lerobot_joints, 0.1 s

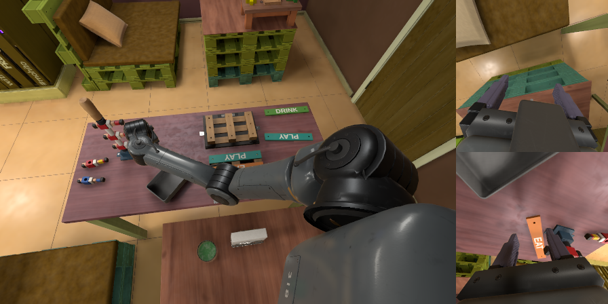R joints 33 1 5 61 42 -74 -15, 643 -368 84, 27 -17 -95, 54 84 0, 56. L joints 32 0 0 68 3 -100 -2, 609 251 111, 0 0 -100, 0 -100 0, 94. Torso joints 473. Base. Head -71 60. Camera 182 -62 829, 16 -47 -87, -94 -33 0
{"right_j1.pos": 33.1, "right_j2.pos": 0.6, "right_j3.pos": 5.2, "right_j4.pos": 61.4, "right_j5.pos": 42.4, "right_j6.pos": -73.8, "right_j7.pos": -15.1, "right_grip.pos": 60, "left_j1.pos": 32.3, "left_j2.pos": 0.3, "left_j3.pos": -0.4, "left_j4.pos": 67.9, "left_j5.pos": 2.6, "left_j6.pos": -100.3, "left_j7.pos": -2.4, "left_grip.pos": 100, "t1.pos": 472.8, "forward.pos": 0.0, "left.pos": 0.0, "turn_left.pos": 0.0, "pan.pos": -70.8, "tilt.pos": 60.4}

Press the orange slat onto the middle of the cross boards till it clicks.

{"right_j1.pos": 33.3, "right_j2.pos": -0.5, "right_j3.pos": 6.3, "right_j4.pos": 59.1, "right_j5.pos": 40.4, "right_j6.pos": -70.5, "right_j7.pos": -14.4, "right_grip.pos": 60, "left_j1.pos": 32.3, "left_j2.pos": 0.3, "left_j3.pos": -0.3, "left_j4.pos": 67.9, "left_j5.pos": 2.6, "left_j6.pos": -100.2, "left_j7.pos": -2.4, "left_grip.pos": 100, "t1.pos": 472.8, "forward.pos": 0.0, "left.pos": 0.0, "turn_left.pos": 0.0, "pan.pos": -70.7, "tilt.pos": 60.4}
